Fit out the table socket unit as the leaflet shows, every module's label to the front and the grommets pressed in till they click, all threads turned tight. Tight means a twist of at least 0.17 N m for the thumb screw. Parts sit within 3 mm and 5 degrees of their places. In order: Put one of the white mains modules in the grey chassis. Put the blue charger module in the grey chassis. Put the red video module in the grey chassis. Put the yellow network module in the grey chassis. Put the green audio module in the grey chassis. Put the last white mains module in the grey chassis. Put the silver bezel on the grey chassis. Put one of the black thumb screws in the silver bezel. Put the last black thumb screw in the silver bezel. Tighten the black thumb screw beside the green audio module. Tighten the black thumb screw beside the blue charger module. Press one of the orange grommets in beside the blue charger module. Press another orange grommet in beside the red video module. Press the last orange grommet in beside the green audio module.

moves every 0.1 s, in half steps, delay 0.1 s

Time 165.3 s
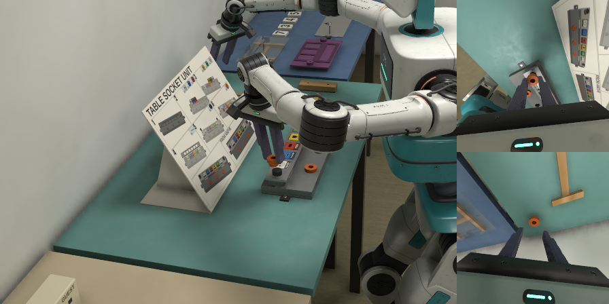C530 R472729801471590533425500433054e564664758 L515717622514597519421500561029e534654539

L575500597e476482568
L575502595e478484575
L575504595
L568514586
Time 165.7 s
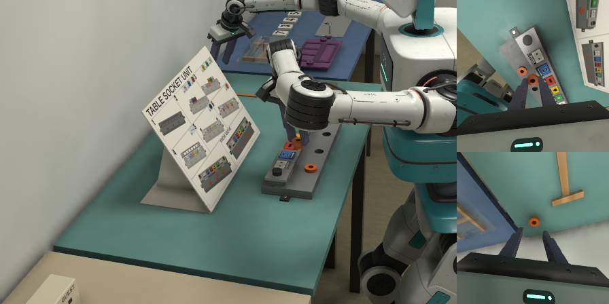C530 R472729801471590533425500433054e564664758 L531718643515597518421500561029e528650554

L556522573
L538532547
L520536525
L507532511
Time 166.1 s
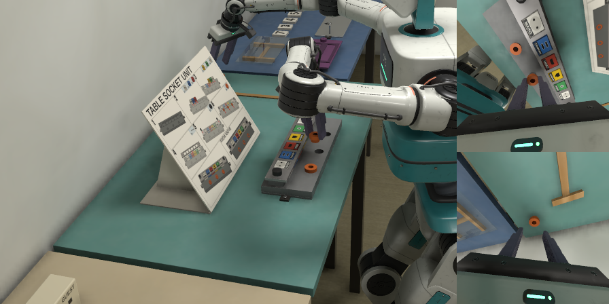C530 R472729801471590533425500433054e564664758 L542723657515597519421500561029e526650569

L501526503
L500518500
L498512499
L498506499
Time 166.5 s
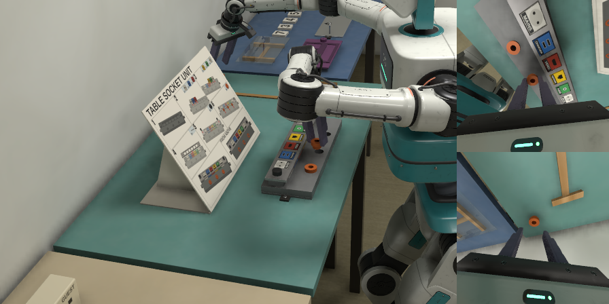C530 R472729801471590533425500433054e564664758 L543728657515597519421500561029e525653570

hold
hold
hold
hold
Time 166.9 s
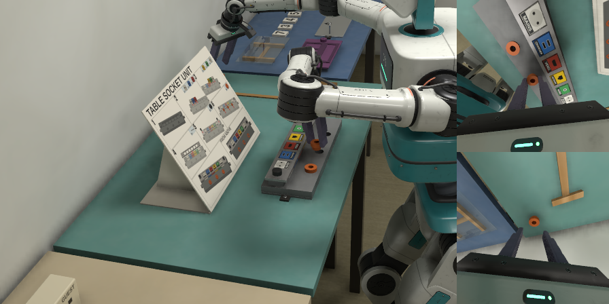C530 R472729801471590533425500433054e564664758 L543729657515597519421500561029e525654570

L504502506
L509504510
L509506510
L507508509
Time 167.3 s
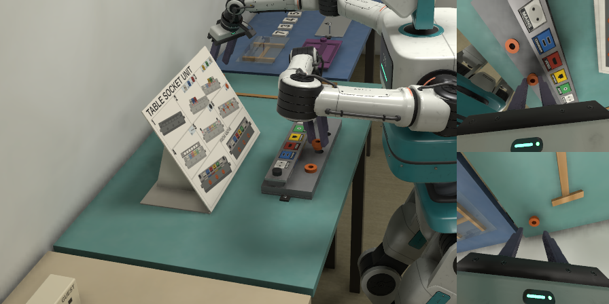C530 R472729801471590533425500433054e564664758 L544730659515597519421500561029e525654572

L504508506
L501510503
L500510500
L500510500
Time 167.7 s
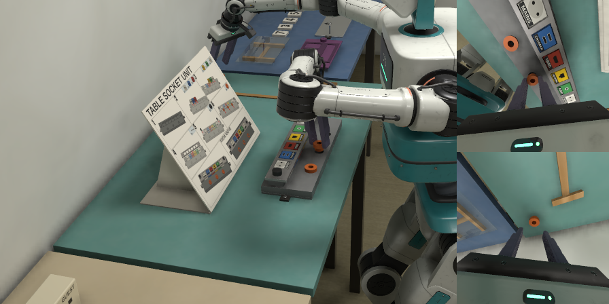C530 R472729801471590533425500433054e564664758 L545732660515597519421500561029e525655573

L500510500
L500508500
hold
hold
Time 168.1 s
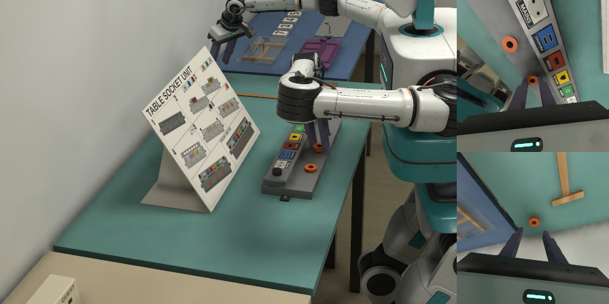C530 R472729801471590533425500433054e564664758 L544733660515597519421500561029e525656573

hold
L500504500
L500510500
L500514500
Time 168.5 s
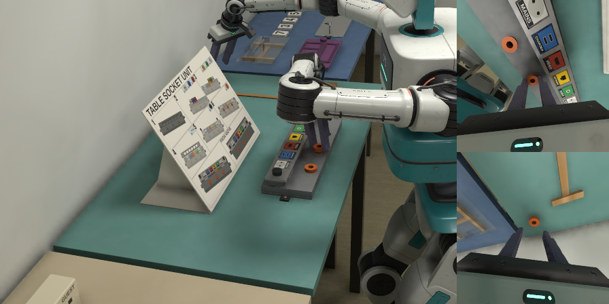C530 R472729801471590533425500433054e564664758 L544734660515597519421500561029e525656573

L500514500
L500518500
L500522500
L500524500
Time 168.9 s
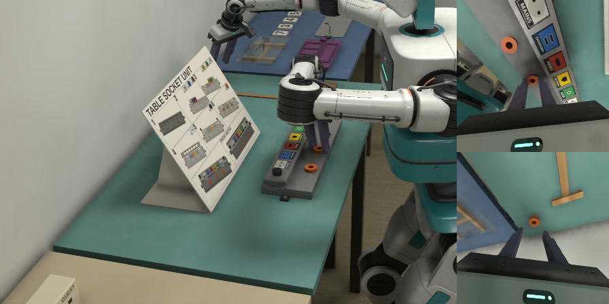C530 R473728801471590533425500433054e564664758 L544735660514597519421499561029e524657573

L500528500
hold
L500526500
L500520500
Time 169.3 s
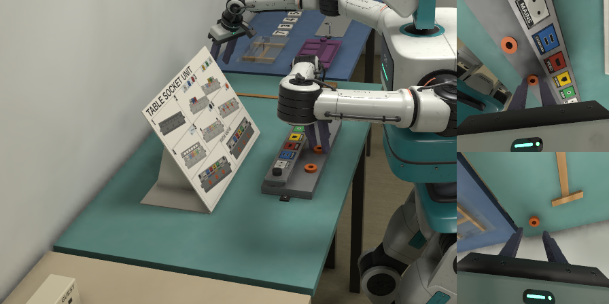C530 R473728801471590533425500433054e564664758 L544735660515597520421499561029e524657573

L500512500
L500504500e501492503
L500498500e501490503
L500496500
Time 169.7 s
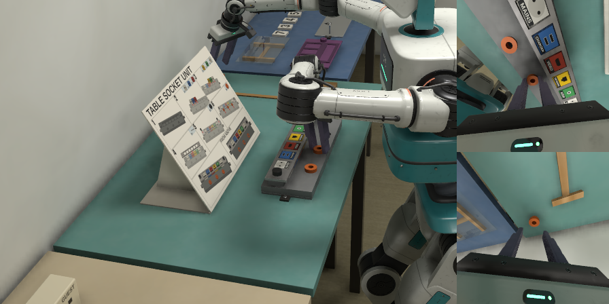C530 R472729801471590533425500433054e564664758 L544735660515597519421500561029e525656573

hold
hold
L500500500500500500500
hold
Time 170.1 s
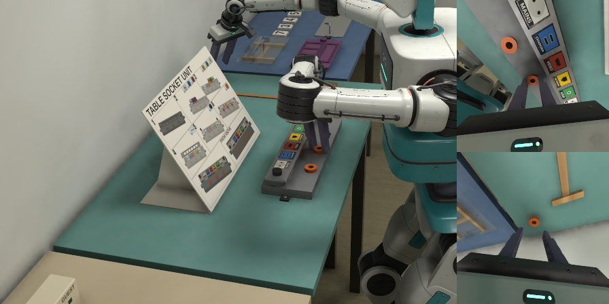C530 R472729801471590533425500433054e564664758 L544735660514597519421500561029e525656573

hold
hold
L500500500500500500514
hold
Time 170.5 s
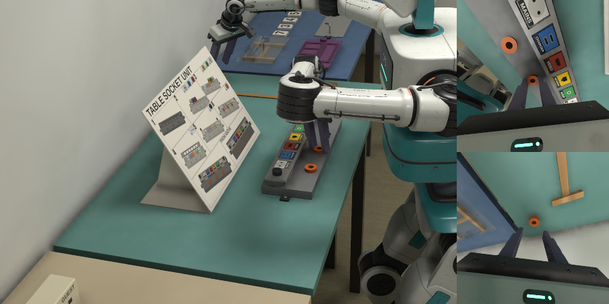C530 R472729801471590533425500433054e564664758 L544735660514597519421499561029e525656573

hold
hold
hold
hold
